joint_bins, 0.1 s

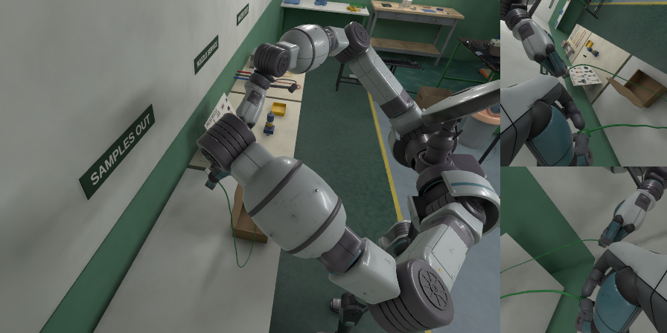R joints 142 16 -110 81 130 -48 -37, 707 160 639, 41 -2 -91, 5 100 0, 0, tips 23 45 133, 27 70 135, 9 55 78. L joints 125 56 -85 75 126 -84 -74, 721 359 638, 40 -2 -92, 5 100 0, 1, tips 24 -42 134, 27 -72 133, 9 -56 79. Torso joints 553. Base. Camera 552 899 1166, 10 -75 -65, -98 -18 6

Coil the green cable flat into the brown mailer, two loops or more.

126 126 128 125 129 127 126 0 128 128 128 128 128 128 128 128 128 128 128 128 128 128 128 128 0 128 128 128 128 128 128 128 128 128 128 115 123 128
